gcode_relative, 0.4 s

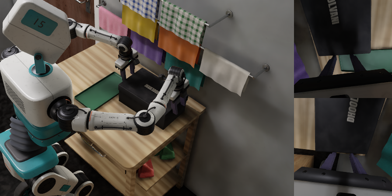R 610 -355 110, 23 -2 -97, 96 17 22, 55. L 555 -15 110, 20 9 -98, -97 -15 -21, 55. Base. Camera -470 -1209 1480, 50 51 -70, 75 -65 7

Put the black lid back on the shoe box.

T1 G91 G1 X0.5 Y-0.5 Z6.8
T2 G91 G1 X0.0 Y-0.1 Z6.7 A0.0 B0.0 C0.0 S54.9
